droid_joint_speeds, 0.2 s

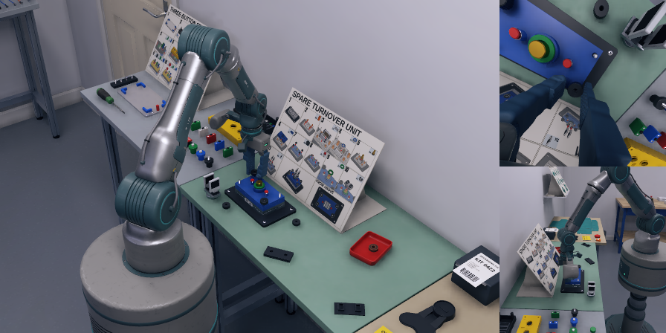R joints -15 41 105 1 35 13, 551 139 929, -1 1 -100, -3 100 1, 29. Torso joints 260. Base. Camera -745 -1081 2218, 59 56 -58, 68 -74 -2

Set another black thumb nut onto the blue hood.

[-0.02, -0.07, 0.11, -0.05, -0.04, -1.96, 0.57, 0.000, 0.000, 0.000, 0.00]
